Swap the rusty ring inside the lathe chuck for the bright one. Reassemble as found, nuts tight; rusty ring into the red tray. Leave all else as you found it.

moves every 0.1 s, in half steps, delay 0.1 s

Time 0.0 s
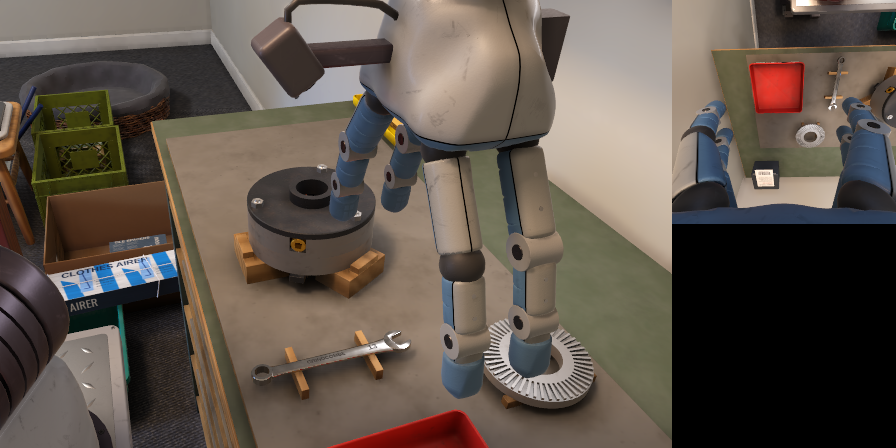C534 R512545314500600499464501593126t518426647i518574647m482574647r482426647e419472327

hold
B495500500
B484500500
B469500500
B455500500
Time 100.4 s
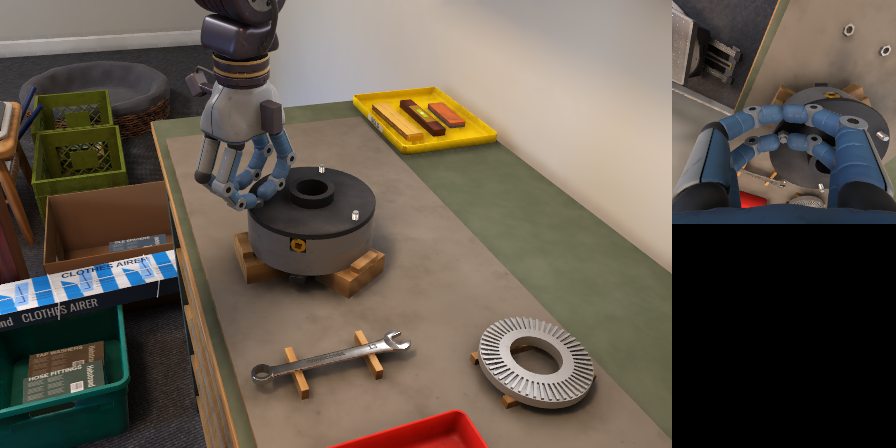C534 R475589402500600500562500579000t518493630i518506629m482511631r482487631e421479342

R496500493500454500500
R495500487502414500500
R496500482502394500500
R498500482500390500500
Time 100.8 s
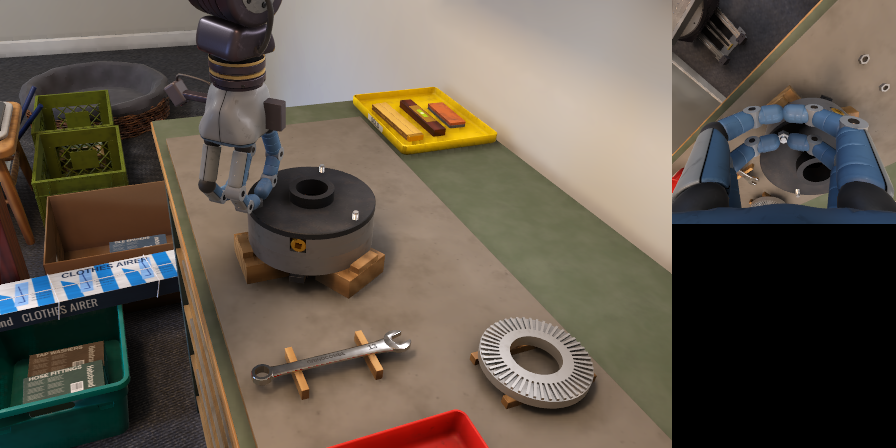C534 R474590400500600500522500597000t518493630i518507630m482511631r482487631e420478340

R502500483500390500500
R506500484500390500500
R511500485500390500500
R513500487500390500500
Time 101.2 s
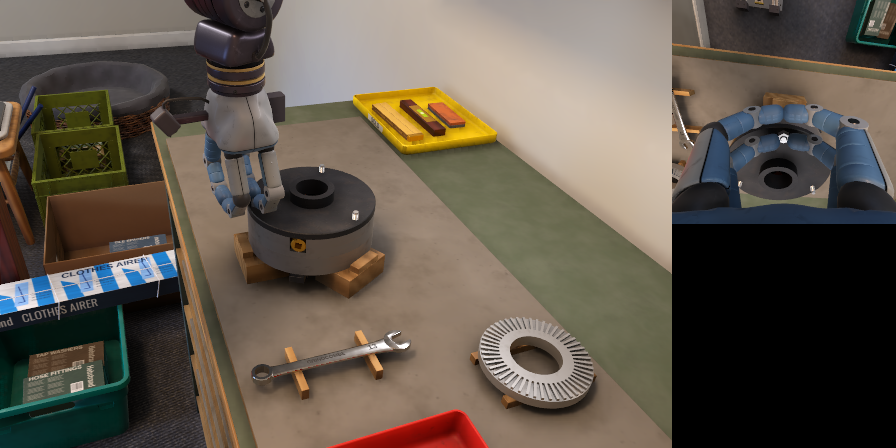C534 R474589396500600500443500582000t518493630i518507630m482511631r482487630e419478338

R516500490500390500500
R515500494500396500500
R510500498500434500500t500498500i500501500m500497498r500502499
R504500501500484500500t500495501i500505501m500501499r500499500
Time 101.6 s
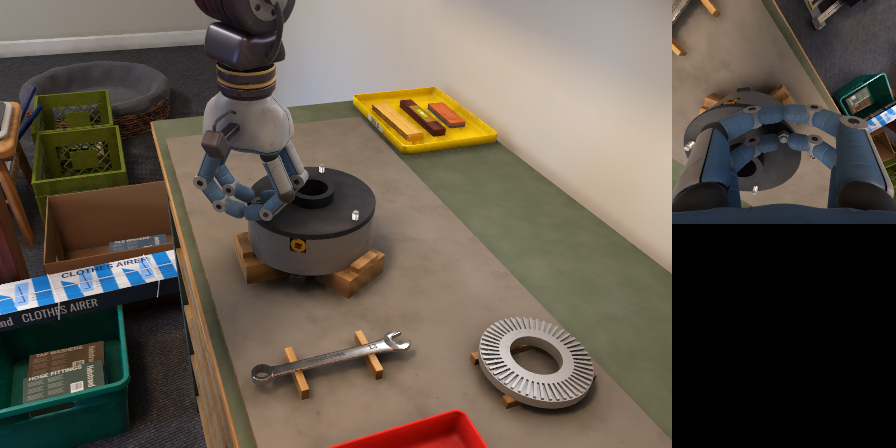C534 R477589394500600500402500519000t518493630i518507630m482511631r482488630e420478338

R495500503500544500500t500492501i500508501m500504499r500498500
R487500505500590500500r500497500
R485500508500608500500i500505500m500503500
R488500511498610500500
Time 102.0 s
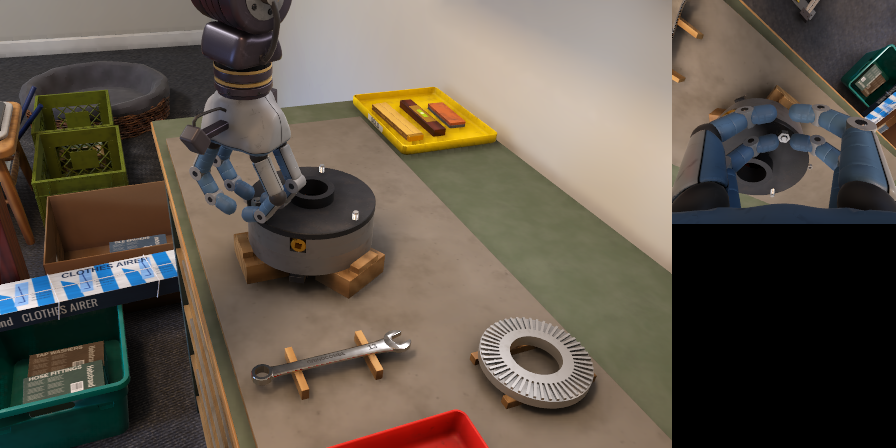C534 R475589395500600500417500556012t518485631i518514631m482514630r482486630e420478338

R491500514498610500500i500501500
R494500516500612500500
R496500517500612500500
R500500516500610500500t500503500i500498500m500498500r500502500
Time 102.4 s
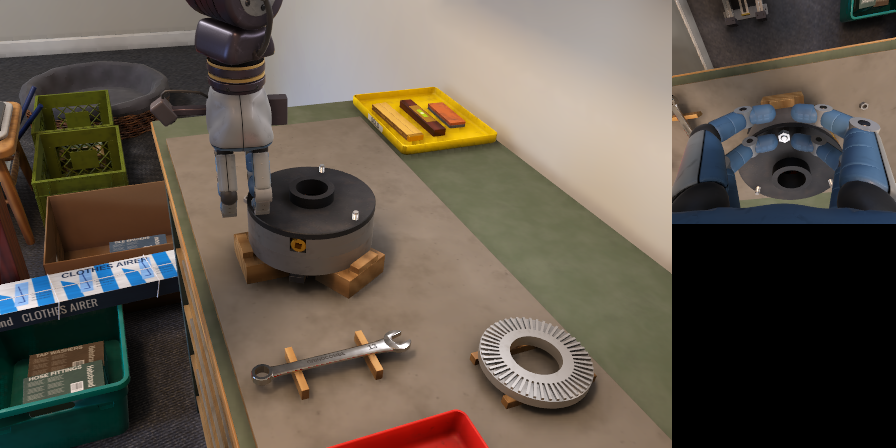C534 R474589398500600500487500599015t518484631i518515630m482515631r482485630e419478339

R504500516500610500500t500506500i500495500m500495500r500505500
R506500515500604500500
R504500509500564500500t500504500i500495500m500495500r500505500
R502500501500522500500t500503500i500495500m500499500r500500499
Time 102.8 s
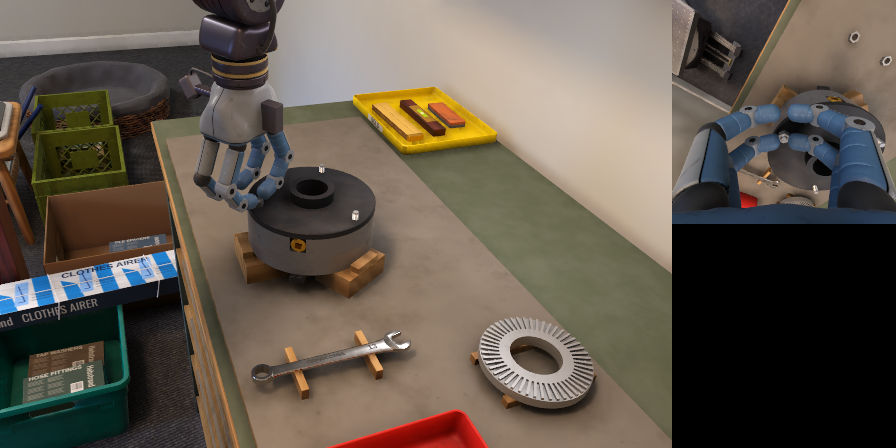C534 R474589402500600500559500581005t518490631i518511631m482511631r482487631e420479341

R500500500t500503500i500495500r500500499
Rt500504500i500495500m500500499
R500500500500498500500t500502500i500499500m500499499
R500500498500490500500t500501498i500497498m500495498r500504498
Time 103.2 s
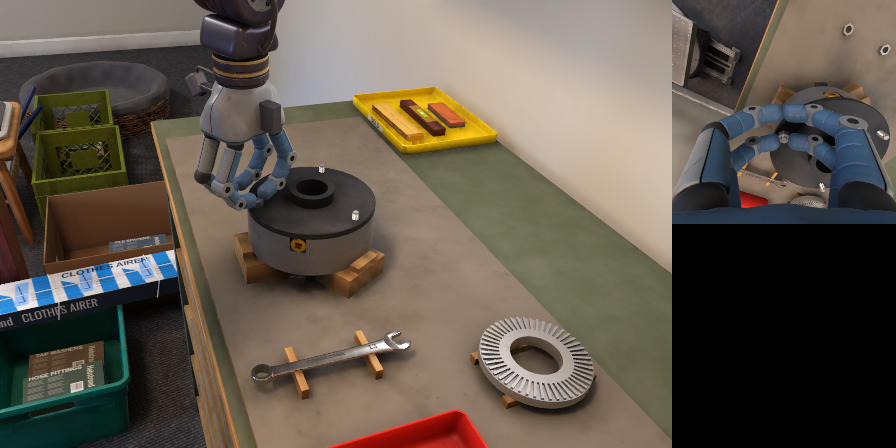C534 R474589402500600500562500578000t518493631i518507631m482511631r482488630e420479341

R496500493500454500500t500500498i500498498m500496498
R495500487500414500500
R496500484500394500500
R498500484500390500500
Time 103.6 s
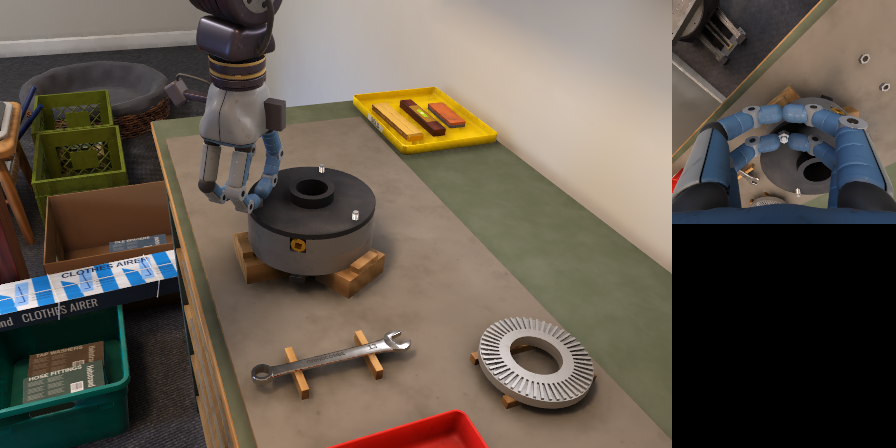C534 R474589400500600500522500597000t518492630i518506630m482511631r482488630e420478340

R502500483500390500500
R506500484500390500500
R511500485500388500500
R514500488500388500500
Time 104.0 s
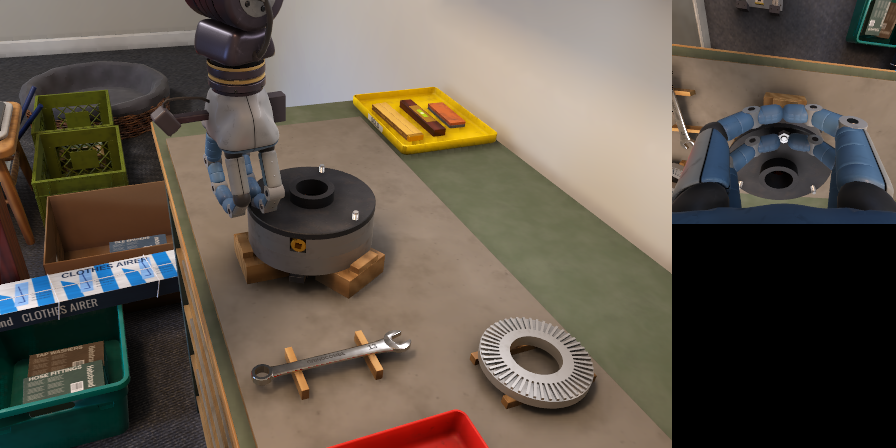C534 R474589396500600500443500582000t518492630i518506630m482511631r482488630e419478338

R514500490500390500500
R515500494500398500500r500503499
R510500498500436500500t500499499i500501499m500497498r500502499
R502500500500484500500t500495500i500506500m500501499r500499500
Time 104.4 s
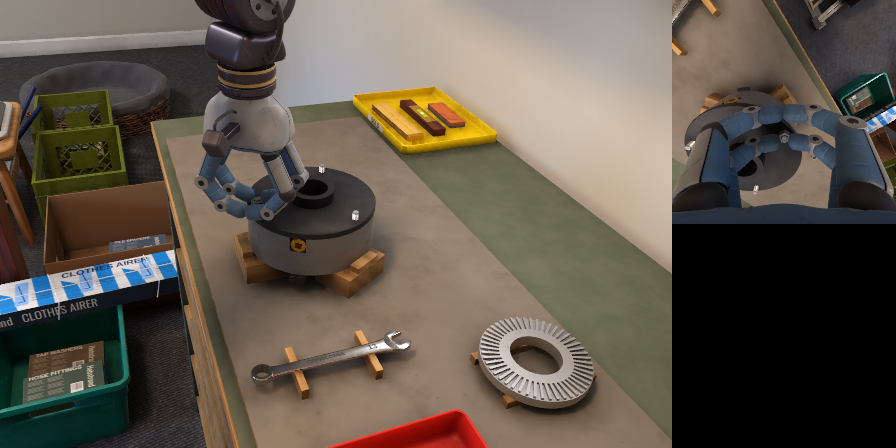C534 R477589395500600500402500519000t518492630i518506630m482512631r482488630e420478338

R495500503500542500500t500493501i500509501m500503500r500497500
R487500505500588500500t500494501m500504500r500496500
R485500508500608500500m500503500
R486500512500612500500
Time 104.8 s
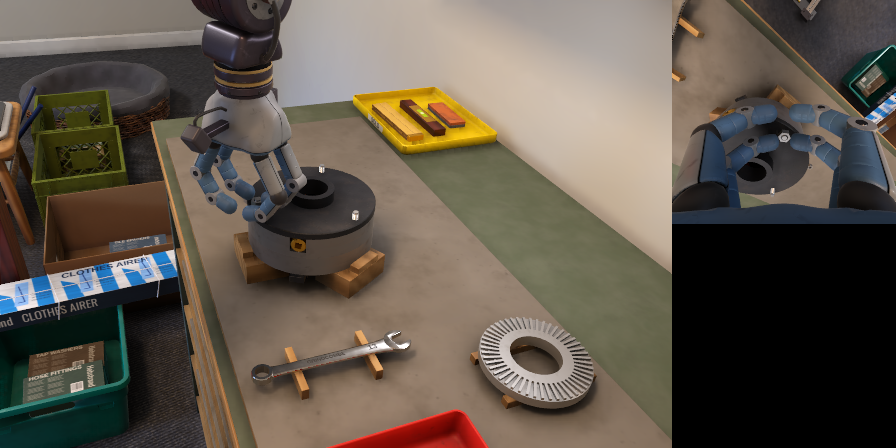C534 R476589395500600500417500556012t518486631i518514631m482515631r482485630e420478338

R491500514500612500500
R494500516498610500500
R497500515498610500500
R500500516500610500500t500503500i500498500m500498500r500502500
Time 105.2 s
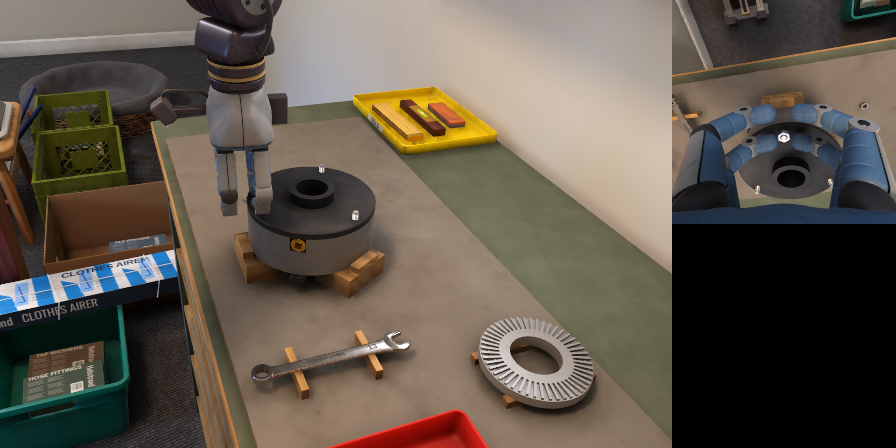C534 R474589399500600500486500599014t518485631i518515631m482516631r482484630e419478339

R502500516500612500500t500506500i500495500m500495500r500505500
R506500515500604500500i500495500
R504500509500564500500t500504500i500495500m500495500r500505500
Rt500503500i500495500m500495500r500500499
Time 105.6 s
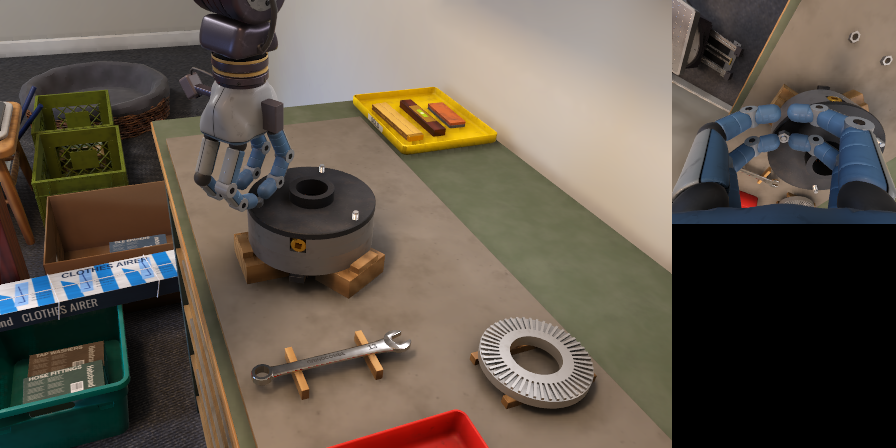C534 R474589402500600500559500581005t518490631i518511631m482512631r482487631e420479341

R500500500t500503500i500495500m500499500r500499500
Rt500503500i500495499m500500499
Rt500499500i500499500m500498499r500501500
Rt500501498i500496497m500494497r500505498
Rt500500498i500497498m500495498r500504498
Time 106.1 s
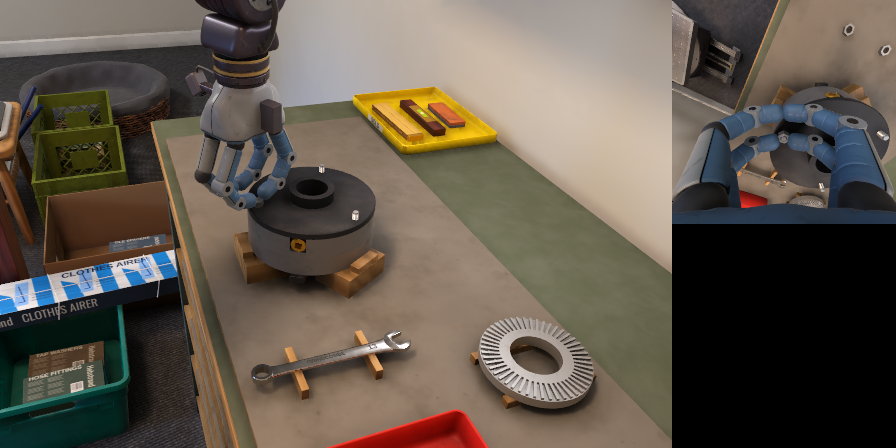C534 R474589402500600500562500578000t518493631i518507631m482511631r482487631e421479342

Rt500504497i500493495m500491495r500508496
R500500498500492500500t500501500i500498499m500495498r500503498
R496500493500454500500t500501500
R495500487502412500500
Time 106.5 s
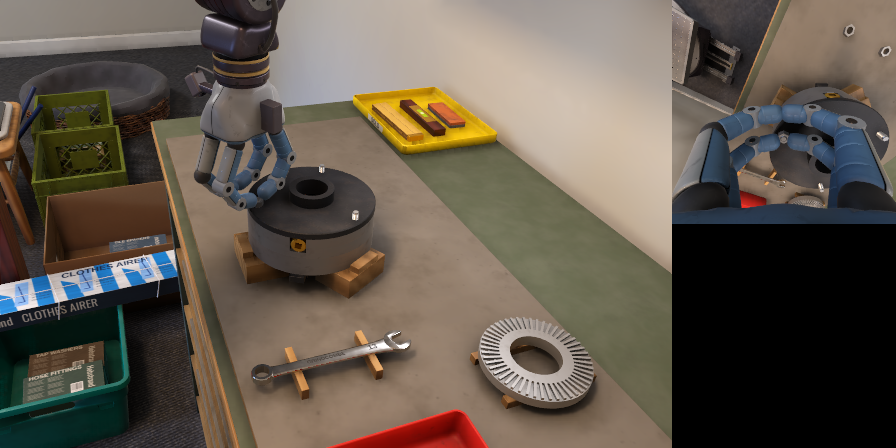C534 R474589402500600500560500580000t518493630i518505630m482511631r482487631e421479341

R496500482502394500500
R498500482500390500500
R502500483500390500500
R506500484500390500500
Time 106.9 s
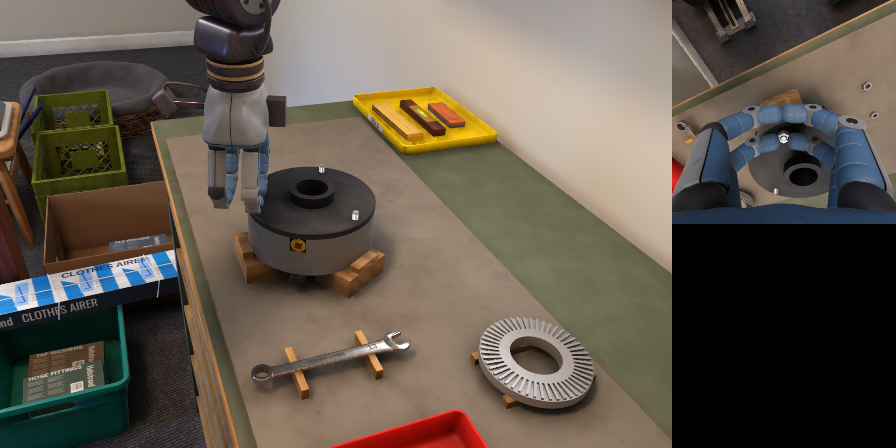C534 R473589399500600500491500600000t518492630i518506630m482511631r482487631e419478339

R509500486500390500500
R514500488500390500500
R514500490500390500500
R515500494500396500500
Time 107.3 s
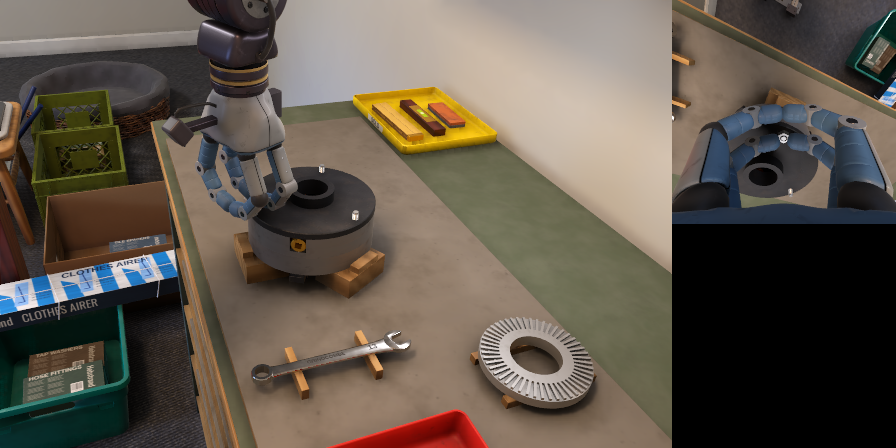C534 R475589395500600500420500560000t518492630i518506630m482511631r482487631e419477338

R510500498500436500500t500499500i500501499m500497498r500502499
R504500499500484500500t500495500i500506500m500501499r500499500
R495500503500542500500t500493501i500509500m500504499r500498500
R487500505500590500500i500508501m500504499r500497500
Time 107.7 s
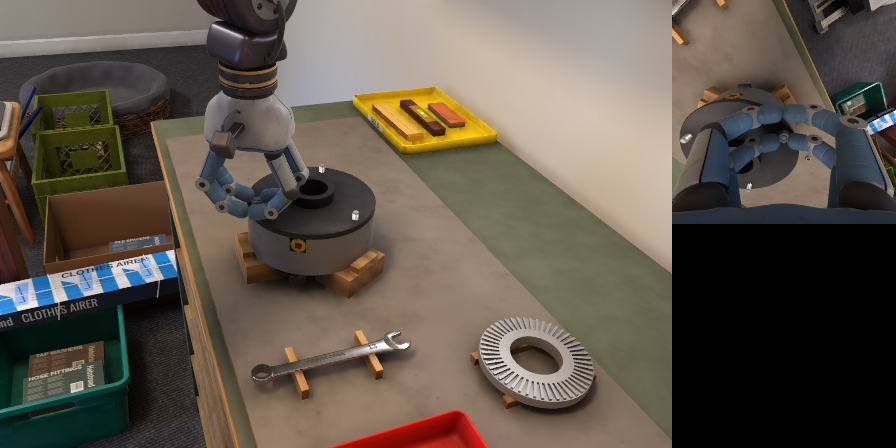C534 R477589395500600500401500517000t518491630i518507630m482511631r482487630e420478338

R485500508500608500500m500504500
R488500511500610500500m500502500
R491500514498612500500
R494500516498612500500
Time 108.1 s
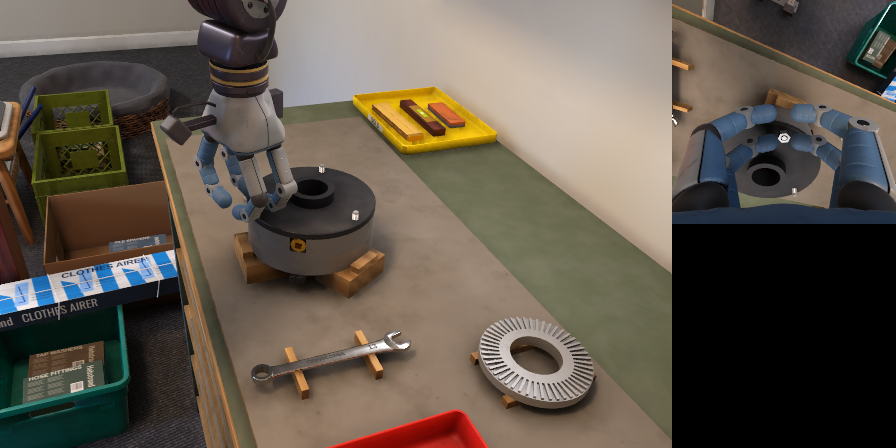C534 R474589396500600500438500579013t518485631i518515631m482515631r482485630e419477338

R496502517500610500500
R500500516500610500500t500503499i500498500m500498500r500502500
R504500516500610500500t500506499i500495500m500495500r500505500
R506500515500604500500
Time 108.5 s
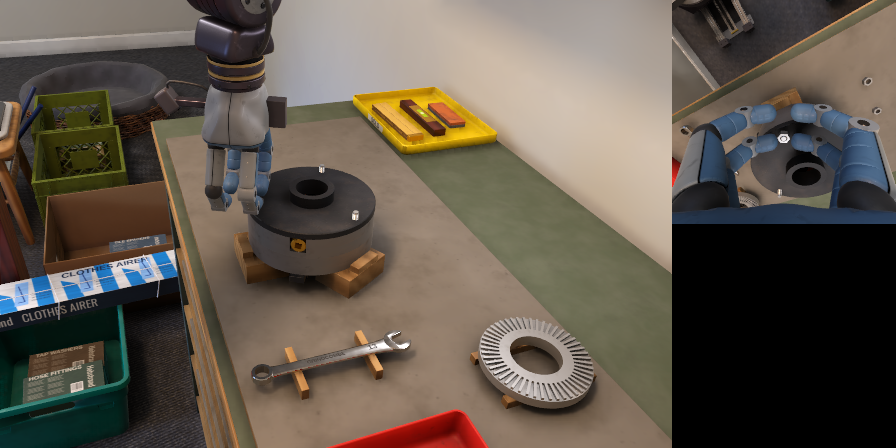C534 R474589400500600500518500598013t518486631i518515631m482515631r482485630e420478340

R504500509500564500500t500504500i500495500m500495500r500505500
R500500502500522500500t500503501i500495500m500495500r500500499
R500500500i500495500m500499500
Rt500503500i500495500m500500499r500499499
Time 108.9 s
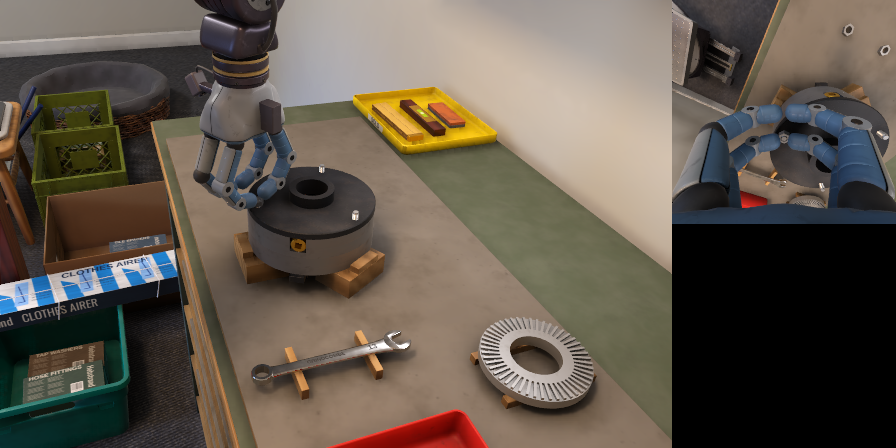C534 R474589402500600500562500578001t518492630i518509631m482511631r482488631e420479341

R500502500500498500500t500500499i500499499m500497498r500502499
R500500498500490500500t500502497i500496496m500493496r500507497
R496500493500454500500t500500498i500498498m500495498r500504499
R495500487500414500500t500502498i500496497m500494497r500506497
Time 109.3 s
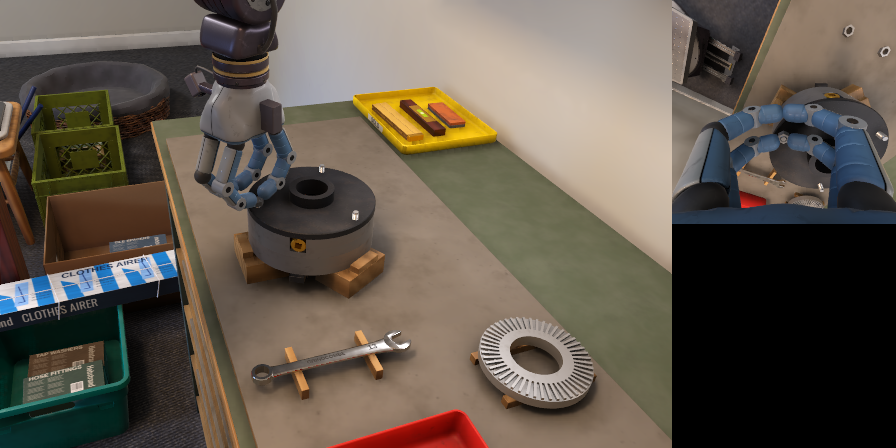C534 R474589402500600500560500580000t518493630i518506630m482511631r482487630e420479341

R496500484500394500500t500501500i500499499m500495498r500504498
R500500484500390500500t500501500
R504500483500390500500
R506500484500390500500
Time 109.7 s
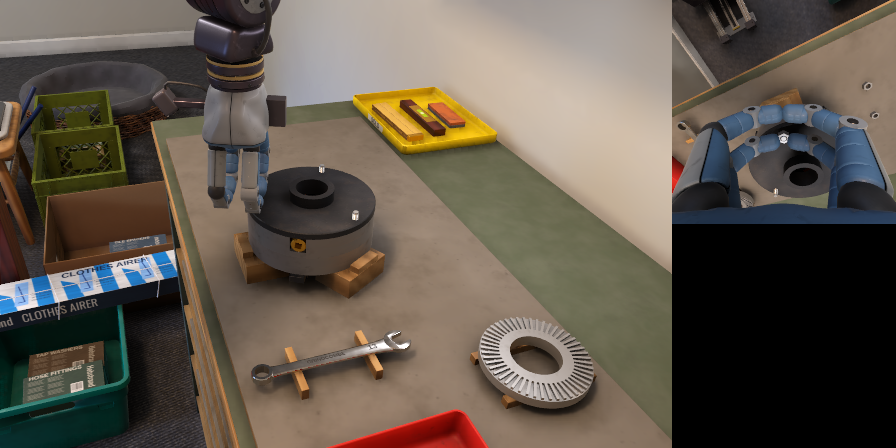C534 R474589399500600500491500600000t518493630i518506630m482511631r482487631e419478339

R509500486500390500500
R511500487500390500500
R514500490500388500500
R515500494500396500500
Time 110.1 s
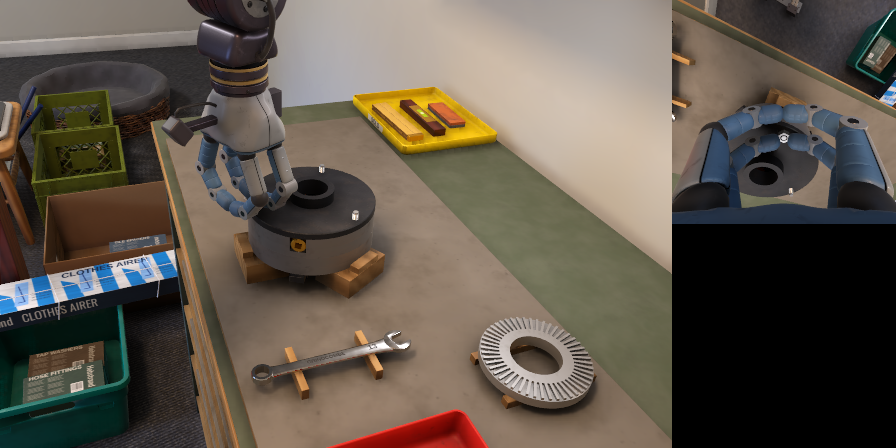C534 R475589395500600500420500561000t518493630i518506630m482511631r482488631e419477338

R510500498500436500500t500499500i500501500m500497498r500502499
R504500499500484500500t500495501i500506501m500501499r500499500
R495500503500542500500t500493501i500508501m500504499r500497500
R487500505500590500500t500494500i500508501
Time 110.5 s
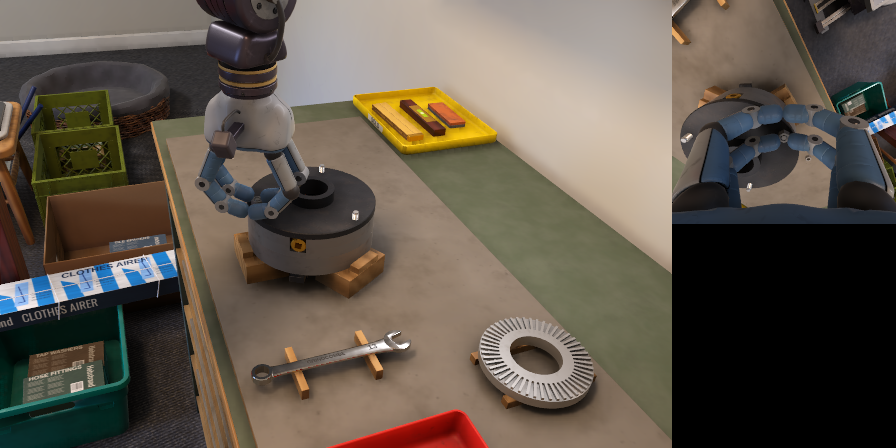C534 R477589395500600500401500517000t518491630i518508630m482512631r482488630e420478338

R485500508500608500500m500503500
R488500511500610500500
R491500514500612500500t500499500
R494500516498612500500
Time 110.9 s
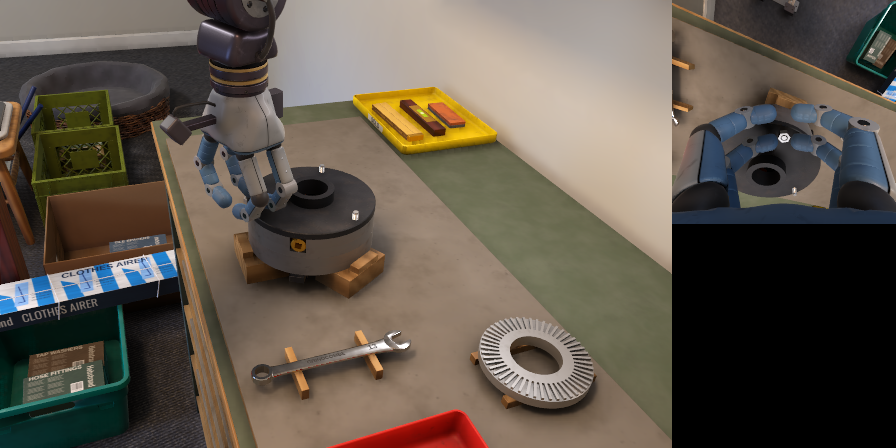C534 R475589396500600500438500579014t518485630i518515631m482515630r482485631e419477338

R496500517499610502500
R500500516500610500500t500502500i500498500m500498500r500502500
R504500516500612500500t500505500i500495500m500495500r500505500
R506500515500604500500i500495500
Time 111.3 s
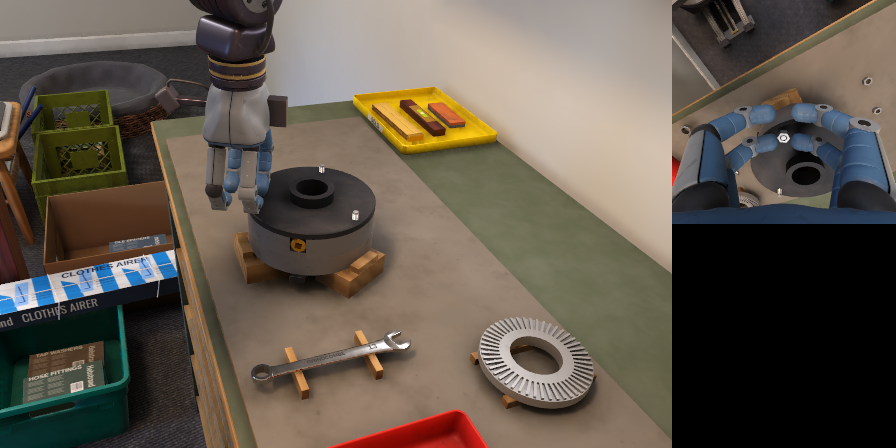C534 R474589400500600500517500598014t518485630i518515631m482515631r482485631e420478340

R504500509500564500500t500504500i500495500m500495500r500505500
Rt500503500i500495500m500495500r500500499
Rt500503500i500495500m500499500
Rt500503500i500495500m500500499
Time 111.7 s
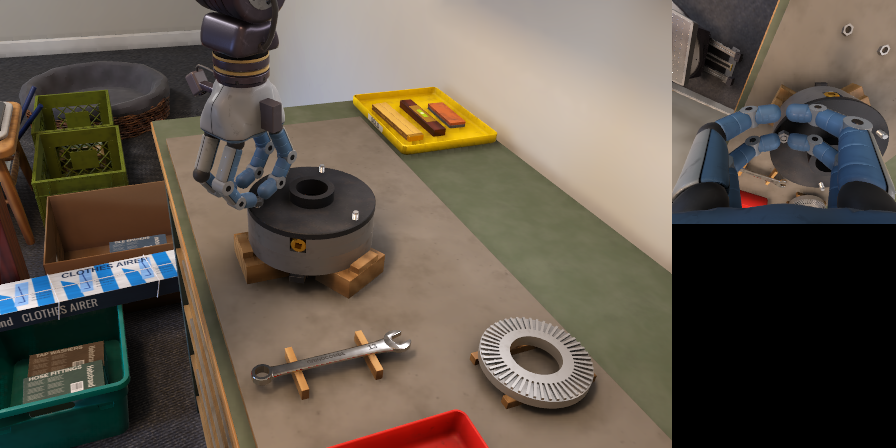C534 R475589402500600500562500578003t518490630i518510631m482511631r482488632e420479341

Rt500504500
Rt500502500i500499499m500499499
Rt500500499i500497497m500495498r500503499
hold
R500500498500492500500t500501499i500495498m500494498r500504499
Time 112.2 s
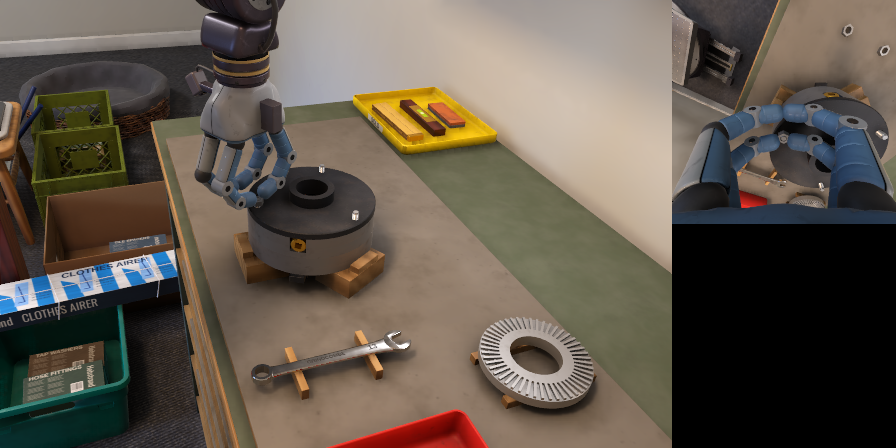C534 R475589402500600500562500578000t518493631i518506631m482511631r482487630e420479341

R496502493500454500500
R493502487500412500500m500495498
R494502483500394500500i500497498r500504498
R498500482500390500500
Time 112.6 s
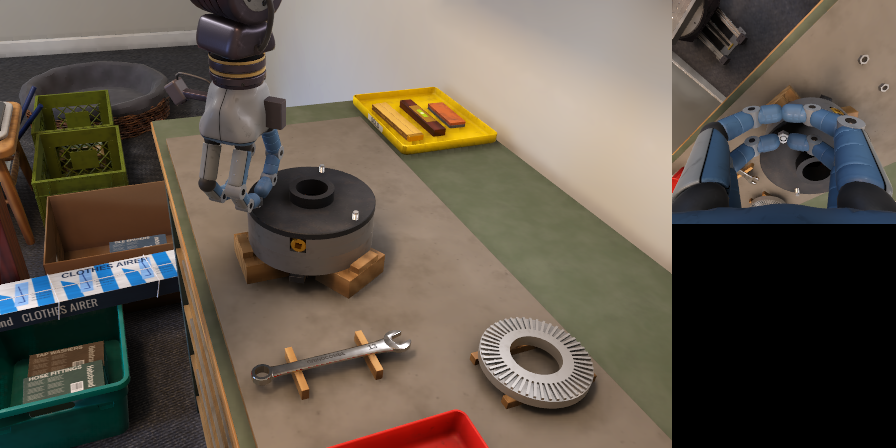C534 R474589400500600500522500598000t518492631i518505631m482511631r482487631e420478340

R502500483500390500500
R506502484500390500500
R509502486500390500500
R511500487500390500500
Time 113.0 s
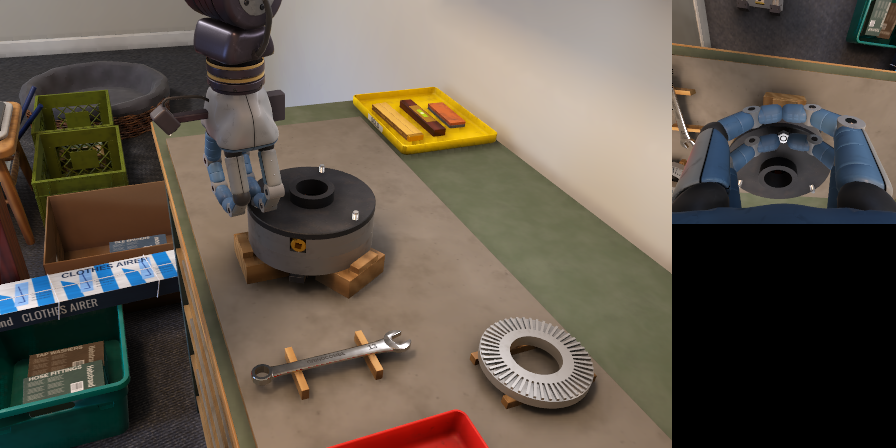C534 R474589397500600500443500582000t518492631i518505630m482511631r482487631e419477338

R516500490500390500500
R515500494500396500500t500501499
R510500498500434500500t500499499i500501499m500497498r500502499
R504500501500484500500t500495500i500507500m500501499r500500499
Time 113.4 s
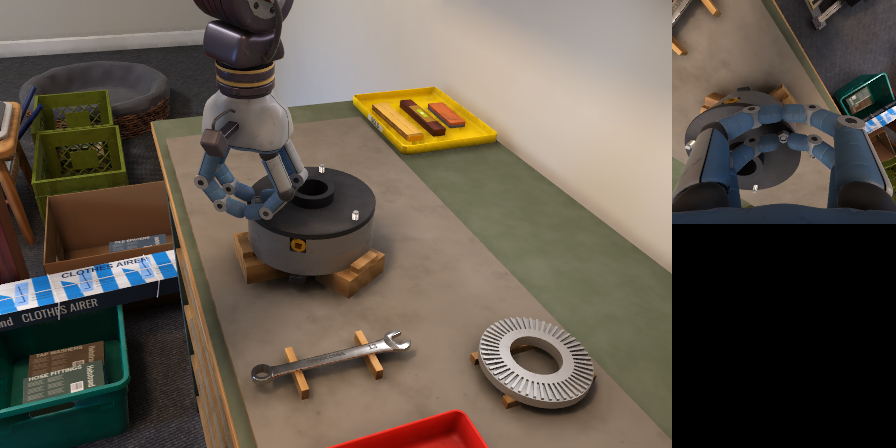C534 R477589394500600500402500519000t518492630i518505630m482511631r482487631e420478338

R495500503500544500500t500492501i500510500m500504499r500498500
R487500505500590500500t500494500m500504499r500497500
R485500508500608500500t500497500m500504500
R488500511500610500500m500502500
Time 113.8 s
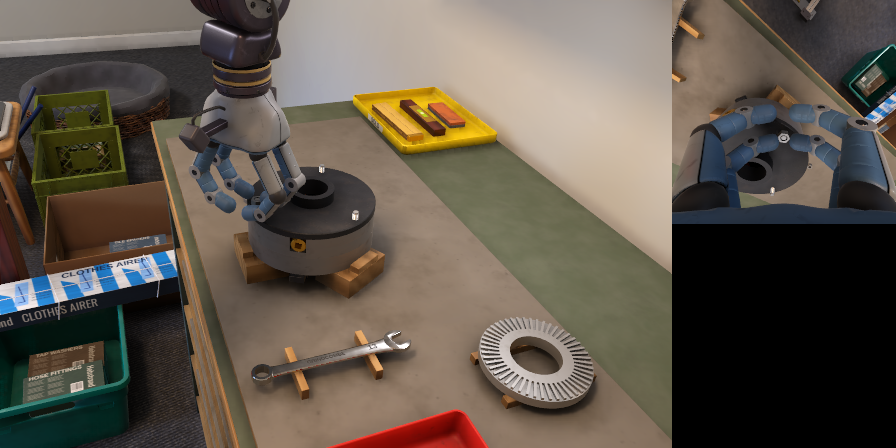C534 R475589395500600500417500556013t518485631i518514630m482514630r482485630e419477338

R491500514498610500500
R494500516498612500500
R496500517500612500500
R500500516500610500500t500502500i500498500m500498500r500502500
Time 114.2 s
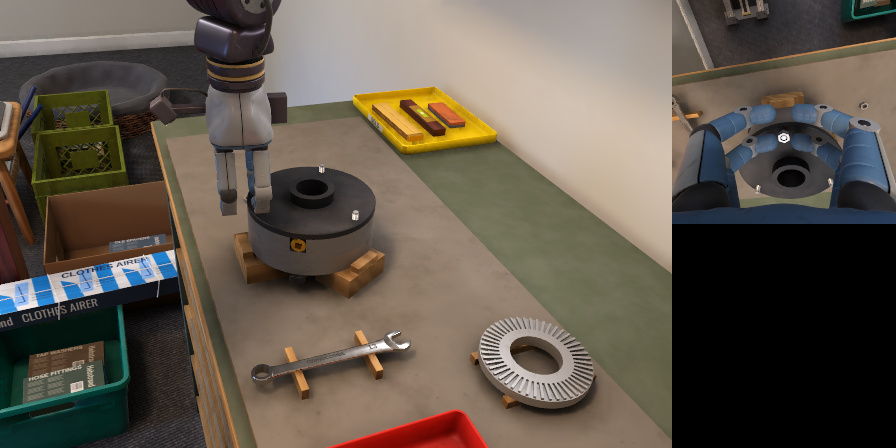C534 R474589398500600500487500599014t518485631i518515630m482515630r482485631e419478339

R504502516500610500500t500506500i500495500m500495500r500505500
R506500515500604500500
R504500509500564500500i500495500m500495500r500505500
Rt500503500i500495500m500495500r500500499
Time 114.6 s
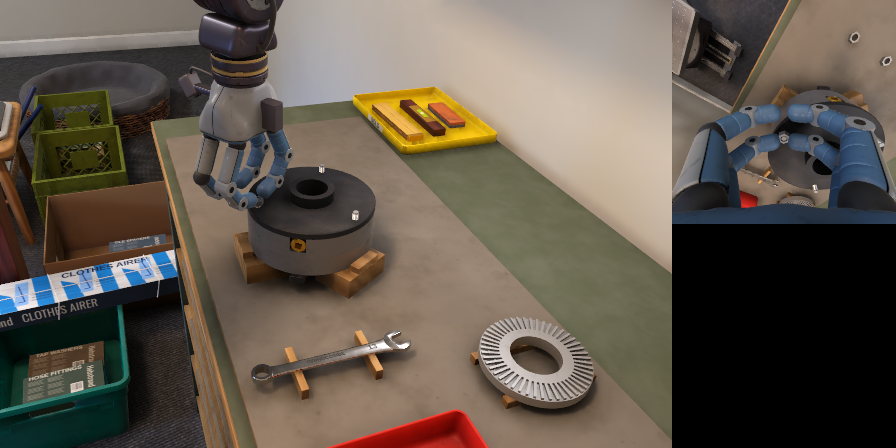C534 R474589402500600500559500581005t518490631i518511630m482512631r482488631e420479341

Rt500503500i500495500m500499500
Rt500503500i500495500m500500499r500500499
Rt500504500
R500500498500492500500t500500499i500498498m500496498r500503499
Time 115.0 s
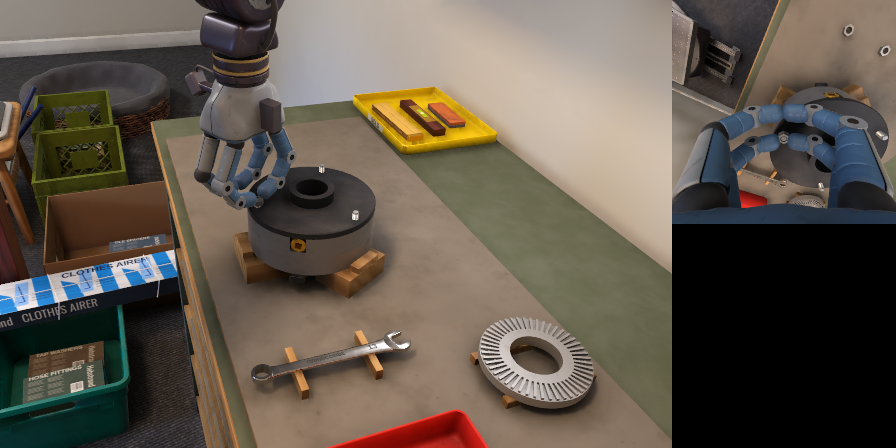C534 R474589402500600500562500579000t518493631i518506631m482511631r482487630e420479341

R496500493500454500500t500500498m500495498
R495500487502414500500
R496500482502394501500
R498500482500390500500i500498499
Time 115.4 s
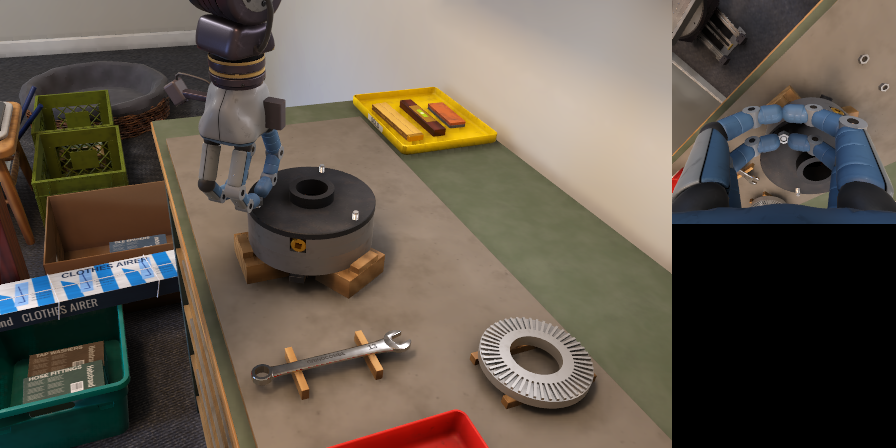C534 R474589400500600500522500597000t518492630i518506630m482511631r482487631e420478340

R502500483500390500500
R506500484500390500500r500503498
R511500485500390500500
R514500488500390500500
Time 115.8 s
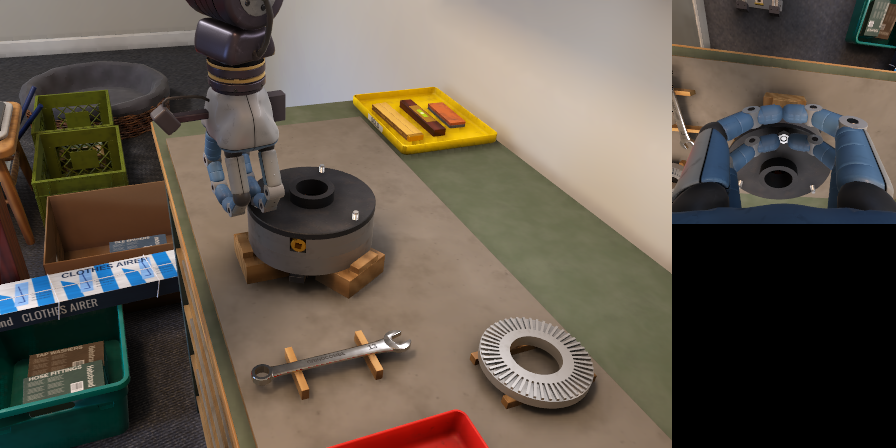C534 R474589396500600500443500582000t518492630i518506630m482511631r482487631e419477338

R515500492500388500500
R515500494502396500500
R510500498502436500500t500499500i500501500m500497499r500502499
R504500499500484500500t500495501i500506501m500501500r500499500
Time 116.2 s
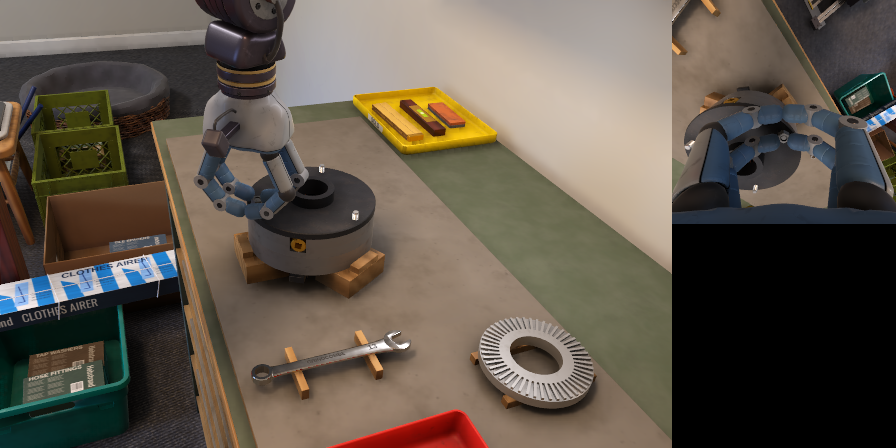C534 R477589395500600501402500519000t518492630i518506630m482511631r482487630e420478338

R495500503498542500500t500493501i500509501m500504500r500498500
R487500505498588500500
R485500508500608498500r500498500
R488500511500612498500
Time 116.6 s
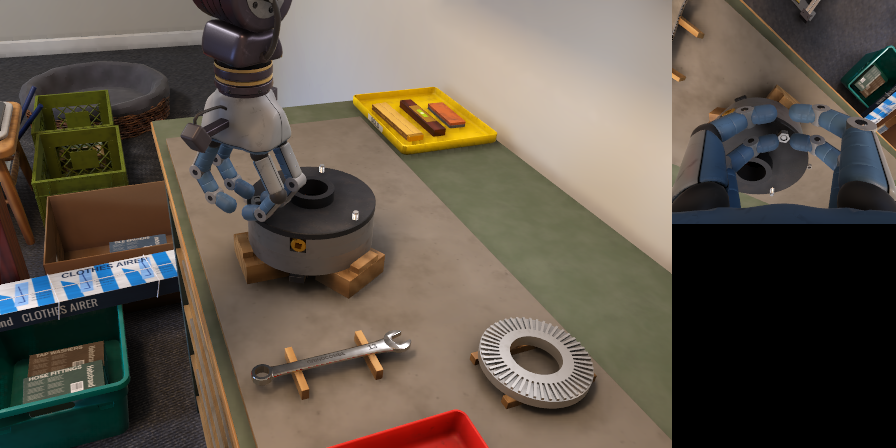C534 R475589395500600500417500556012t518486631i518514631m482514631r482486630e420478338

R491500514500612500500i500501500
R494500516500612502500
R496500517500610502500
R500500516498610500500t500503500i500498500m500498500r500501500
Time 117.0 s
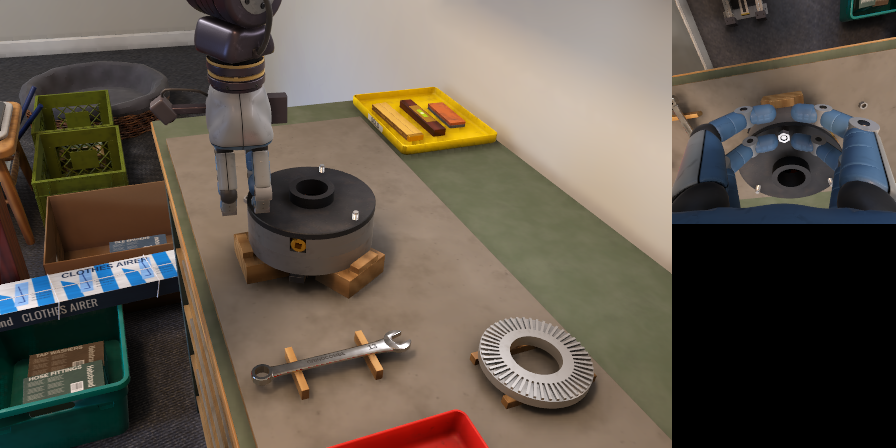C534 R474589398500600500487500599014t518485631i518515631m482515631r482485630e419478339

R504500516498610500500t500505500i500495500m500495500r500505500
R506500515500604500500t500505500m500495500
R504500509500564500500t500504500i500495500m500495500r500505500
R500500502500522500500t500503500i500495500m500499500r500499500
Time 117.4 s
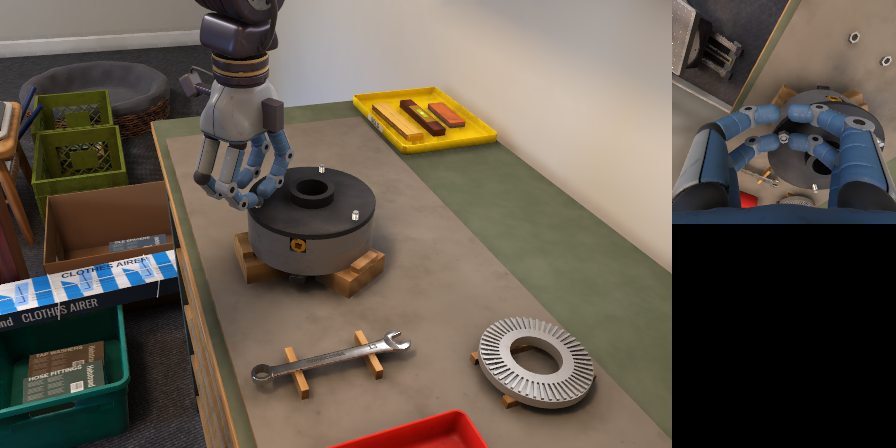C534 R474589402500600500559500581005t518490631i518511631m482511631r482487631e420479341

R500500500t500503500i500495500
Rt500504500i500495500
Rt500504500
Rt500501499i500497498m500495498r500505498
Rt500500498r500505498
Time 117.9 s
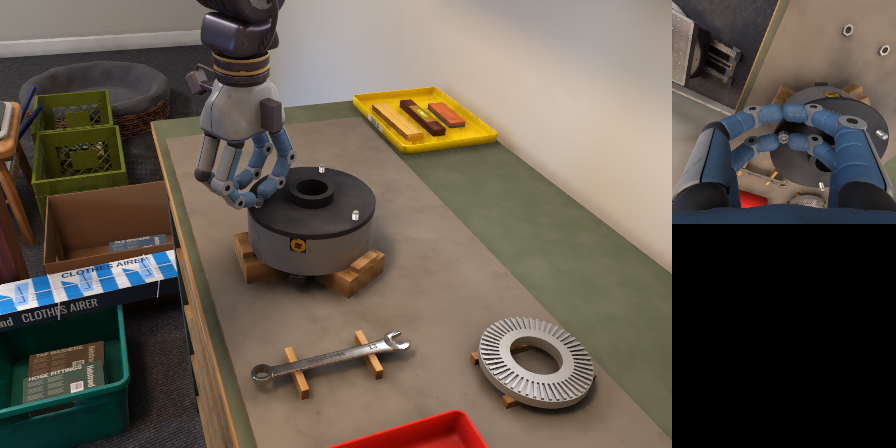C534 R474589402500600500562500578000t518493631i518506631m482511631r482487631e420479341

Rt500501498i500496497m500494498r500506498
hold
R500502498500486500500
R496502491500444500500m500494497
R494502485502406500500
